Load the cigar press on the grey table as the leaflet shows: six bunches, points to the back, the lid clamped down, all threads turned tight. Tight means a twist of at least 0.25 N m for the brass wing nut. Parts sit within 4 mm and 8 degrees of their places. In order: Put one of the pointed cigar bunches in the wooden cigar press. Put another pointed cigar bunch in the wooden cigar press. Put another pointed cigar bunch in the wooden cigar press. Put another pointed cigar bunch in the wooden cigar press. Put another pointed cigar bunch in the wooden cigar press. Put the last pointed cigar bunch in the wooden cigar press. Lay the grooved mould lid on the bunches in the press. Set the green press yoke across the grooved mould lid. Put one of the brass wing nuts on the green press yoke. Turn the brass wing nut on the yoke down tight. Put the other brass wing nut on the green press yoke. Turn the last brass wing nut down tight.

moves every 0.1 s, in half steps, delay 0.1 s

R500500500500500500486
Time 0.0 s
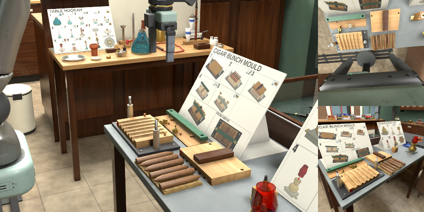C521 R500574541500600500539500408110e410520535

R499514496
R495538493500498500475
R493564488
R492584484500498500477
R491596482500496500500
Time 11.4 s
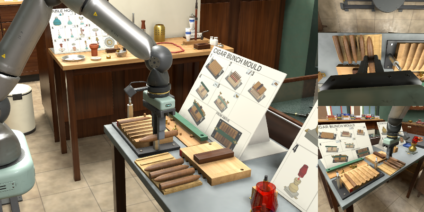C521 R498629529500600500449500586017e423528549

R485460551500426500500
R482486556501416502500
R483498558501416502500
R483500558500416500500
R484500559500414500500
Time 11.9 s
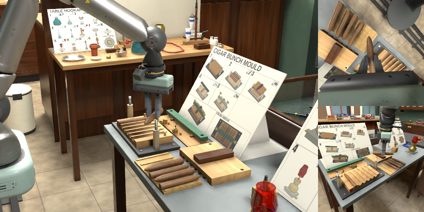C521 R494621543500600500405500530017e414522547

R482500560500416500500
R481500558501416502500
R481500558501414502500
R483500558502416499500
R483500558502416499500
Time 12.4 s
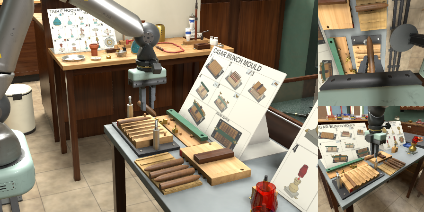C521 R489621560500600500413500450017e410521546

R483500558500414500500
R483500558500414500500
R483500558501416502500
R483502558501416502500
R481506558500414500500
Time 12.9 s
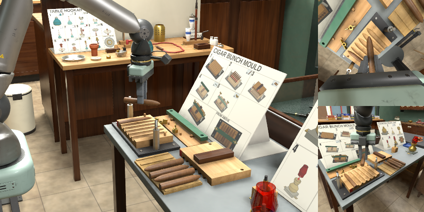C521 R485621576500600500477500403017e409521547

R484524553500420500500
R486554548500430500500
R491580533502450499500
R495588515502476499500
R500578504
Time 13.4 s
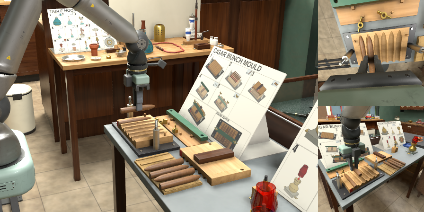C521 R481635588500600500538500408017e414524552

R498556501
R498532501500500500500
hold
R500502500
hold
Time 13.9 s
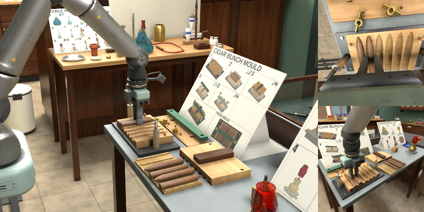C521 R481645588500600500539500408017e421528555

hold
R501500497
R501500497500500500510
R501500497500500500505
R499496503
R499476503
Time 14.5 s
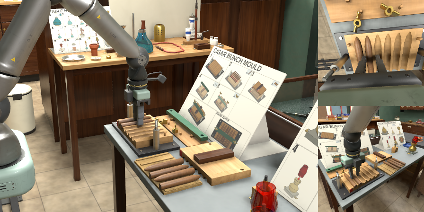C521 R481645588500600500539500408022e421528555

R500450500
R502422493500508500500
R506408483500522500500
R512424463500548500500
R518452446498572501500
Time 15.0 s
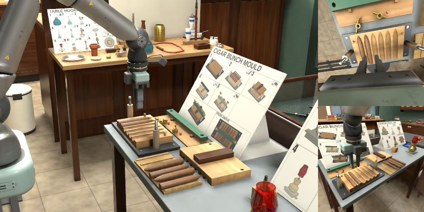C521 R482627585500600500527500404022e413523551

R521478437498582501500
R520494435500584500500
R520500435500584500500
R521500437500586500500
R521500437500586500500
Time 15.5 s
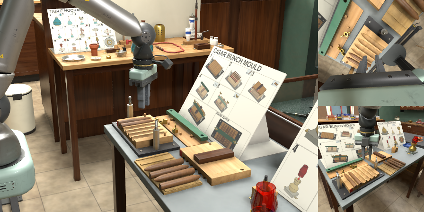C521 R487623568500600500451500413022e410521547

R521500437500584500500
R521500437500584500500
R521500437500584500500
R520500435498584501500
R520500435498584501500
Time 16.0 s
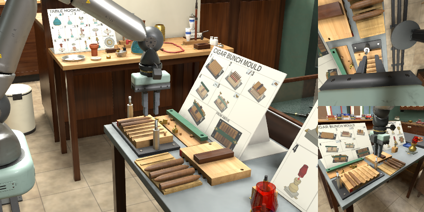C521 R493623550500600500403500476022e413522546

R520500435499584498500
R519500437499584498500
R519500437500584500500
R521504437500584500500
R521518437500584500500
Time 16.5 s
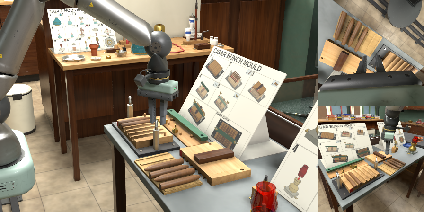C521 R499623532500600500416500554022e418524546

R521538441500578500500
R515566456497556499500
R508584476497532499500
R501576491500514500500
R499554496
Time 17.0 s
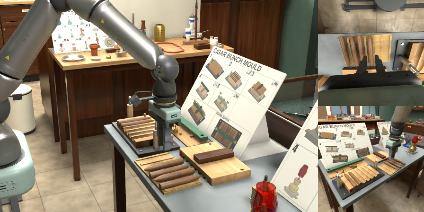C521 R502639521500600500456500590022e430532548

R500526500
hold
R500500500
hold
R500502500
R500516500
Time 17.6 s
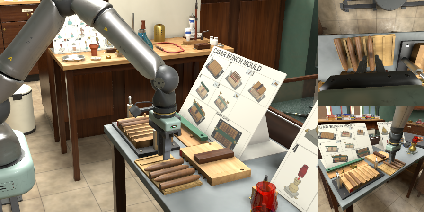C521 R502644520500600500456500590022e433534549

R500532500
R500534500
R500528500
R500516500
hold
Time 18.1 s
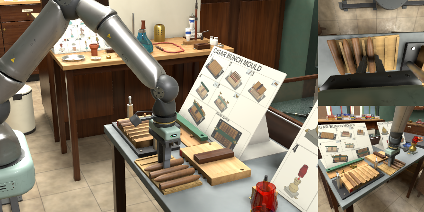C521 R502651520500600500456500590022e437537549

hold
R501500502499500498491
hold
R500500500500500500500
hold
R500496500500500500494
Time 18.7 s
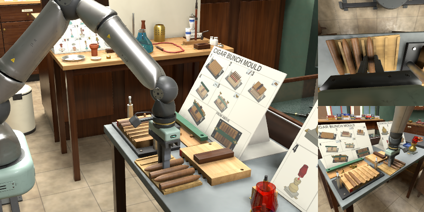C521 R502651520500600500456500590017e437537549

R500474500
R500448500
R500420500
R499402503501496502500
R494400517501476502500
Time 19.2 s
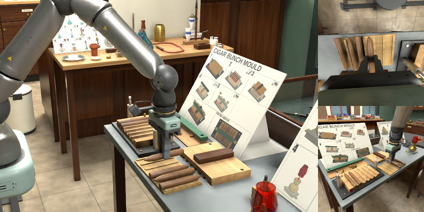C521 R503640520501600500456500590017e431533549

R490412531500454500500
R485444546500436500500
R482474556500422500500
R484494559498416501500
R482498560501414502500
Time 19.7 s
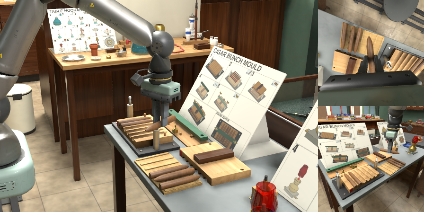C521 R499621530501600500419500559017e419525546

R482502560501414502500
R481500558500416500500
R481500558500416500500
R481500558501416502500
R481500558501416502500
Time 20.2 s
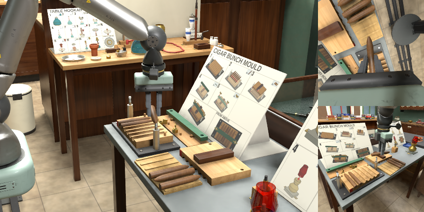C521 R494621546500600500402500481017e413522545

R482500560500414500500
R484500559502414499500
R481500558502416499500
R481500558500416500500
R482500560500414500500
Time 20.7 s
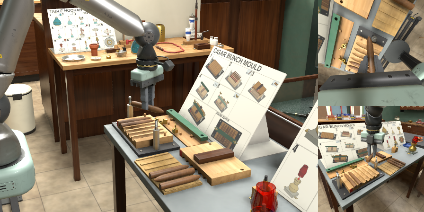C521 R489621563500600500447500415017e411521546

R484504559500414500500
R482512556500418500500
R483538551500426500500
R486568544500438500500
R493586526500462500500
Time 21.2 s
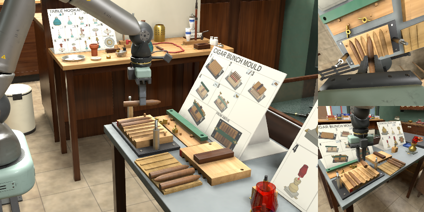C521 R484625578500600500523500403017e412522548

R497586510500486500500
R500568500
R500544500
R500522500
R500506500
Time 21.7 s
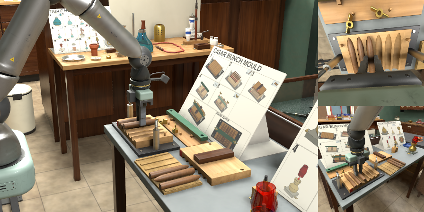C521 R484644582500600500539500408017e421527553

hold
hold
hold
hold
R501500497500498500510
R501500497500498500505
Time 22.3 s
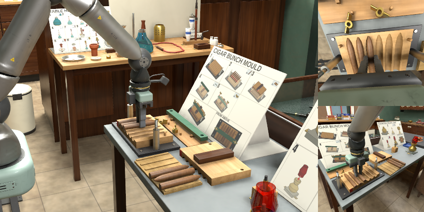C521 R483646582500600500539500408017e421528553

hold
hold
R500496500
R500476500
R501450497
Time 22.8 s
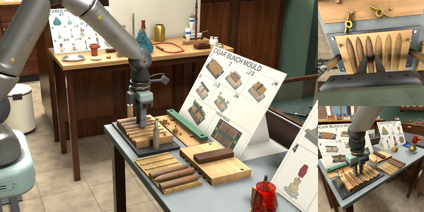C521 R484645582500600500540500408022e421528553

R503424490
R508412476
R517424449
R526450422
R531476407500498500500
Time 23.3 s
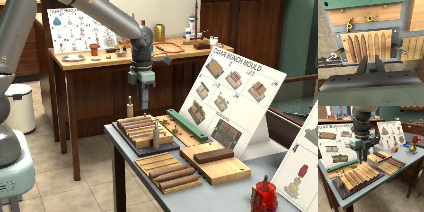C521 R486625573501600500540500408022e413522546

R534492402
R533498400500498500500
R532500398
R532500398498498501500
R533502400498496501500
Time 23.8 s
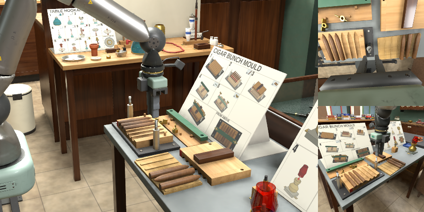C521 R495623546500600500541500409022e415522538

R533502400
R533502400500498500500
R531520405
R528540415
R520566439
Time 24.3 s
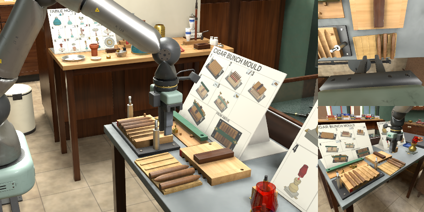C521 R503625521500600500544500410022e423525531

R513584465499498498500
R506576487
R501552497
R498526501
hold
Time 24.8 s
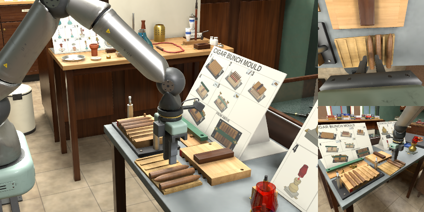C521 R506644512500600500544500410022e434532527

hold
hold
R499518503
R498532505
R498530507
R498518505
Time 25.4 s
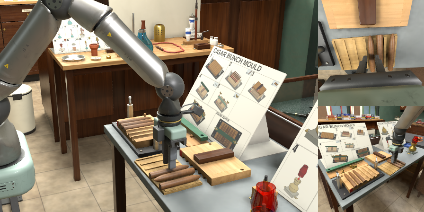C521 R506647513500600500544500410022e436534527

R499514503
R501516502
R499514503501500502500
hold
hold
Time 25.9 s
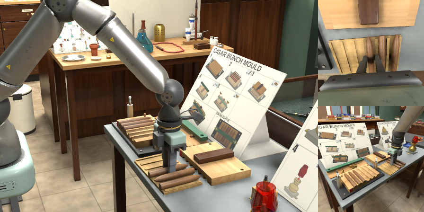C521 R506651513500600500544500410022e437535527

hold
R500500500500500500491
hold
hold
hold
R500496500500500500494
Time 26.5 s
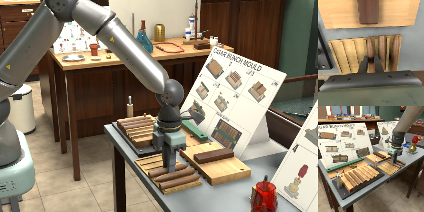C521 R506651513500600500544500410017e437535527

R500472500
R500444500
R501416502
R498400507
R492402529
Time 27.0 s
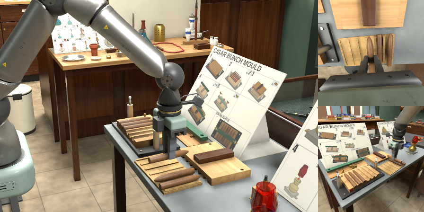C521 R506637513500600500544500410017e432531528

R484416553501502502500
R475448580
R468476597500502500500
R467494606500502500500
R467498604500502500500
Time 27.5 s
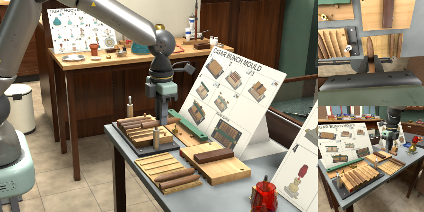C521 R500621533500600500543500410017e419523533

R467500604500504500500
R465500607
R467504606501502502500
R468510602
R471536592502502499500
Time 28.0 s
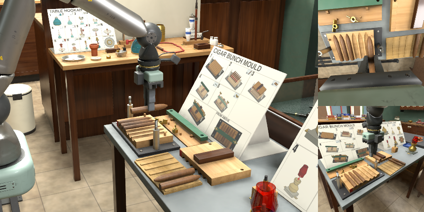C521 R490622562500600499540500409017e413521541

R476564573
R486584544
R496588517
R497572503
R500548500500500500500
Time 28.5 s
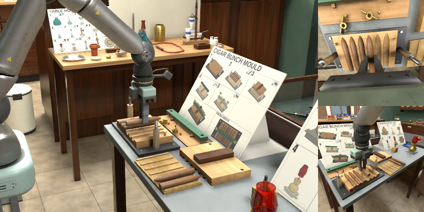C521 R486641576500600500540500408017e419526549

R500522500
hold
R500500500
hold
hold
